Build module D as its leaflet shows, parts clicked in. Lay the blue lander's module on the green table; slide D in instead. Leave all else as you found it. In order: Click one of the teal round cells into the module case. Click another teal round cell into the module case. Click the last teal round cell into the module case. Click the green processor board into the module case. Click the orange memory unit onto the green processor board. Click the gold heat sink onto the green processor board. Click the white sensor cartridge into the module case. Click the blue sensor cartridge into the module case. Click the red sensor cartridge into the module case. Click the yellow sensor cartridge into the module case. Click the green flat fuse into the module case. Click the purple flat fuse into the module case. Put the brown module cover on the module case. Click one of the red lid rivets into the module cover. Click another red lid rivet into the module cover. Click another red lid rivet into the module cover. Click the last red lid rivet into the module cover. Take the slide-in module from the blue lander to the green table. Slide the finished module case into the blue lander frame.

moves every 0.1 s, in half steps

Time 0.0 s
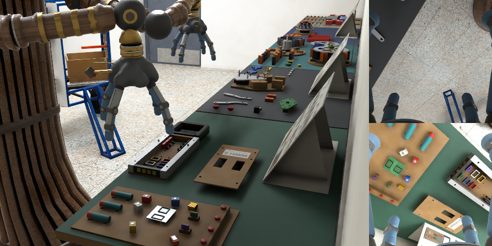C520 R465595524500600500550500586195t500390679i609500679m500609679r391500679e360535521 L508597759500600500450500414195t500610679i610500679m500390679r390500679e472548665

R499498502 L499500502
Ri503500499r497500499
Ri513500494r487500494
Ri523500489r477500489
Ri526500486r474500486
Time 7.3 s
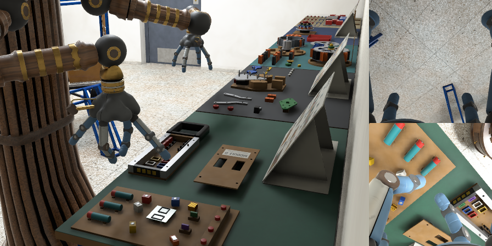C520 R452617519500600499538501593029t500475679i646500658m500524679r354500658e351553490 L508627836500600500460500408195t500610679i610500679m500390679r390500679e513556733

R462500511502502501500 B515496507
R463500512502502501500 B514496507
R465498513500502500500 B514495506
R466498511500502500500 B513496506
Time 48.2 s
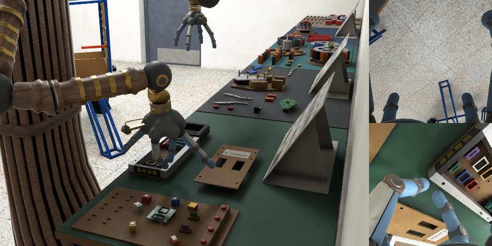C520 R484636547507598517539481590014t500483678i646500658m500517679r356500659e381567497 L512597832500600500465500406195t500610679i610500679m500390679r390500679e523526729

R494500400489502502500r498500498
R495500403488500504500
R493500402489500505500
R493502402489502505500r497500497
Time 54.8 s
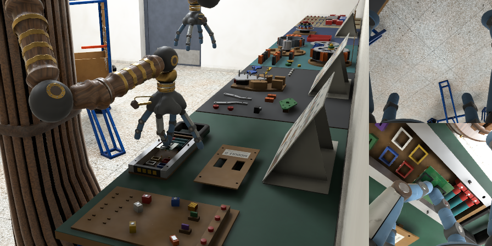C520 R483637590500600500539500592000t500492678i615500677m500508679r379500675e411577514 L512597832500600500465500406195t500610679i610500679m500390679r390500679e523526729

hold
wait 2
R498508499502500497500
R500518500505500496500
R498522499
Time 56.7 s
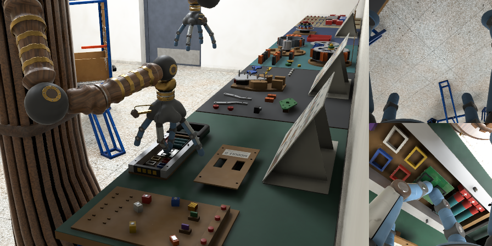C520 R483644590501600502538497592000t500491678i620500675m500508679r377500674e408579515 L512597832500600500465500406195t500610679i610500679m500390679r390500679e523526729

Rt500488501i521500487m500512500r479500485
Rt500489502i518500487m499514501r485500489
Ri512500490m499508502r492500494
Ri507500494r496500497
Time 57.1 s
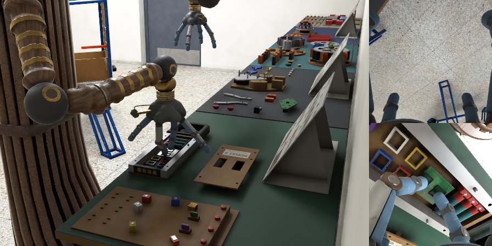C520 R483644590501600502539497592022t500479679i644500659m500521679r355500658e408579515 L512597832500600500465500406195t500610679i610500679m500390679r390500679e523526729

hold
R498496499m500499500
R499482497
R498468492
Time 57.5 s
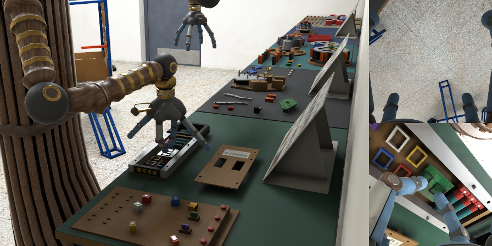C520 R483641589501600502539497592022t500479679i646500657m500521679r354500657e408579514 L512597832500600500465500406195t500610679i610500679m500390679r390500679e523526729

R499468466500506500500
R502474436500512500500
R503484416500516500500
R505494402501518498500
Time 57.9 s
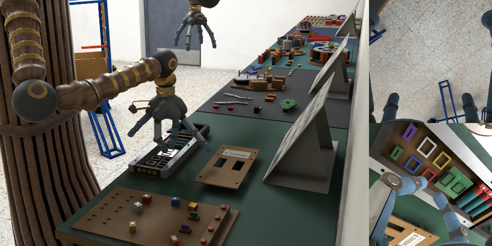C520 R484636574502600502547497588022t500479679i646500657m500521679r354500657e403575509 L512597832500600500465500406195t500610679i610500679m500390679r390500679e523526729

R505498398501518498500e456478468
R504498400500518500500
R505498398500518500500
R504500400500518500500
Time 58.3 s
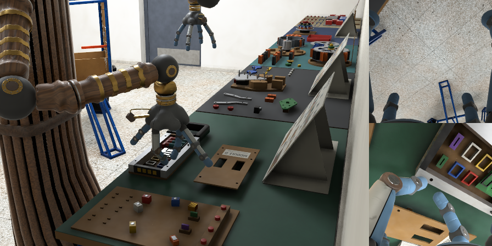C520 R486636552502600503559496580022t500479679i646500657m500521679r354500657e392571503 L512597832500600500465500406195t500610679i610500679m500390679r390500679e523526729

R503498398500518500500
R503498398500520500500
R504500397500520500500
R505500398499518497500
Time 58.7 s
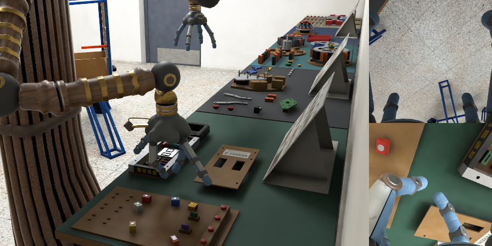C520 R487636532502600503569496572022t500479679i646500657m500521679r354500657e385568499 L512597832500600500465500406195t500610679i610500679m500390679r390500679e523526729

R504498400499518497500
R503498398498518499500e491480484
R504498400498518499500
R504498400500518500500
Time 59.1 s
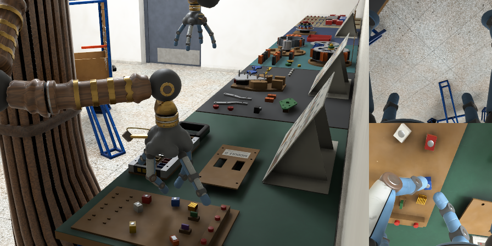C520 R489636509503600503579496562022t500479679i646500657m500521679r354500657e382565496 L512597832500600500465500406195t500610679i610500679m500390679r390500679e523526729

R504500400500520500500
R504500400499520497500
R504500400499520497500e509482487
R503502398498520499500e516478487
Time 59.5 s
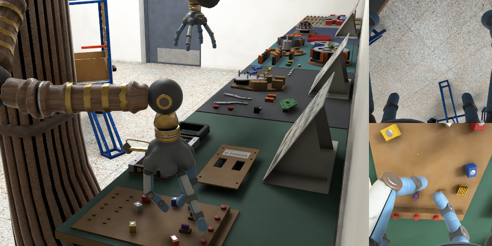C520 R490636487504600503587495549022t500479679i646500657m500521679r354500657e383561494 L512597832500600500465500406195t500610679i610500679m500390679r390500679e523526729

R504506404498516499500e521482490
R504510414498510499500e524484492
R503512435498508499500
R501510460
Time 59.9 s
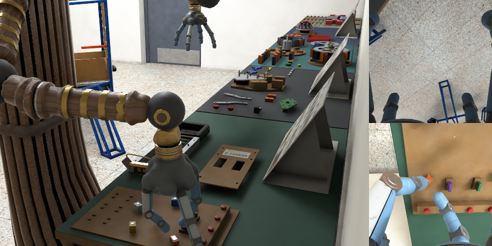C520 R491638468504600503592495540022t500479679i646500657m500521679r354500657e387558492 L512597832500600500465500406195t500610679i610500679m500390679r390500679e523526729

R498506482
hold
hold
R497500501
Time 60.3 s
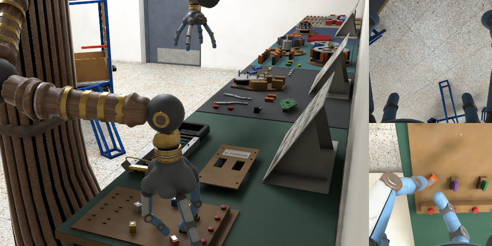C520 R491639465505600502592495540022t500479679i646500657m500521679r354500657e388558492 L512597832500600500465500406195t500610679i610500679m500390679r390500679e523526729

hold
hold
R497510501t500498500m500502500
R497520501
R499522502
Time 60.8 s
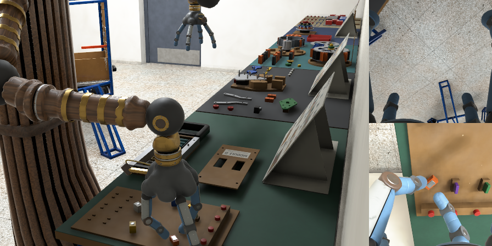C520 R491642465505600502592495540024t500478679i646500657m500522679r354500657e388559492 L512597832500600500465500406195t500610679i610500679m500390679r390500679e523526729

R499518502t500503500m500497500
R497514501498500499500t500505500m500495500
R497512501t500505500m500495500
R497508501t500505500m500494500
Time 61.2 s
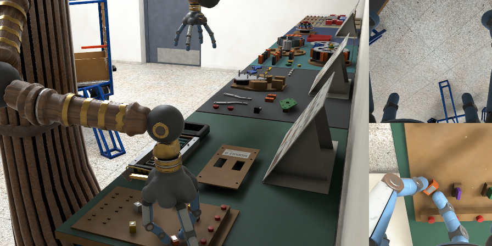C520 R491645465505600502592495540019t500481679i646500657m500519679r354500657e388560494 L512597832500600500465500406195t500610679i610500679m500390679r390500679e523526729

Rt500505500m500494500
Rt500505500m500494500
Rt500501499m500497498
Rt500507495i496500503m500489493r502500502
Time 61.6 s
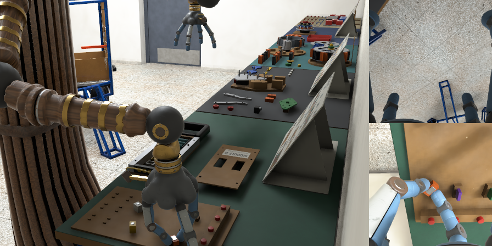C520 R491646465505600502592495540011t500485680i646500657m500515680r354500657e388560494 L512597832500600500465500406195t500610679i610500679m500390679r390500679e523526729

Rt500513491i493500506m500481487r506500505
R498496499t500517490i492500506m500477485r510500508
R497482501t500516491i492500506
R497468508i492500506r508500506
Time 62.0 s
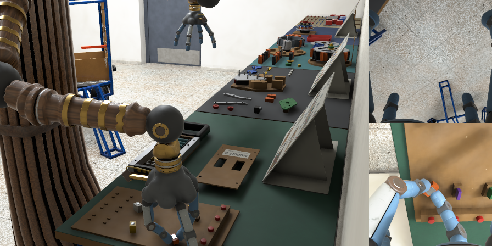C520 R491645465505600502592495540008t500486678i638500664m500513678r362500664e388560493 L512597832500600500465500406195t500610679i610500679m500390679r390500679e523526729

R495458526500498500500t500515491i492500505r508500506e492486490
R493454546500494500500i492500505r508500505
R492468569500486500500i492500505r508500505
R492486591502480501500i492500505r507500504
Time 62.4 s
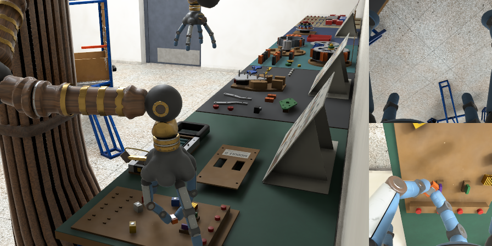C520 R490636475505600501589495545008t500486678i628500670m500513678r372500671e384559492 L512597832500600500465500406195t500610679i610500679m500390679r390500679e523526729

R491496600502480501500i492500505r508500504
R490500602502482501500i491500504e494514508
R491502600502482501500i492500504r506500503e499512509
R491500600502480501500r506500503e502514511
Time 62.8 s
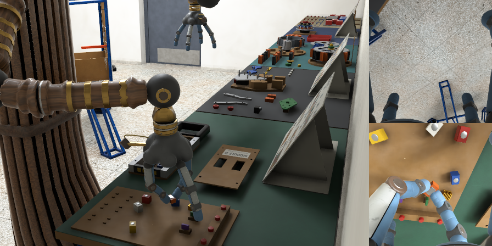C520 R489636498505600502582495557008t500486678i618500676m500513678r380500675e381563495 L512597832500600500465500406195t500610679i610500679m500390679r390500679e523526729

R490500602502480501500e507514512
R490500599502480501500e509514511
R491500597503480499500e514514512
R491500600503482499500e517514511
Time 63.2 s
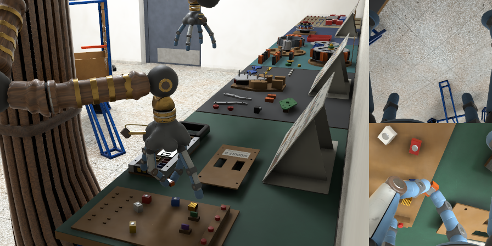C520 R487636520504600503572495569008t500486678i616500677m500513678r384500677e381566497 L512597832500600500465500406195t500610679i610500679m500390679r390500679e523526729

R491500600502482501500
R491500597502480501500
R491498597502480501500
R490500599502482501500
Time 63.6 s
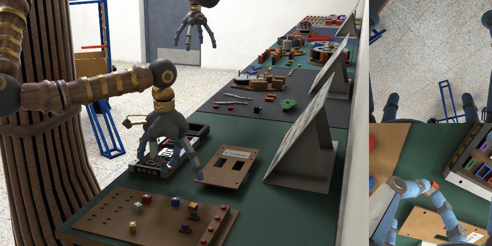C520 R485636540504600504562495578008t500486678i616500677m500513678r384500677e386569500 L512597832500600500465500406195t500610679i610500679m500390679r390500679e523526729

R490500599500482500500
R491500597500480500500
R491500597503478499500
R491504597503478499500
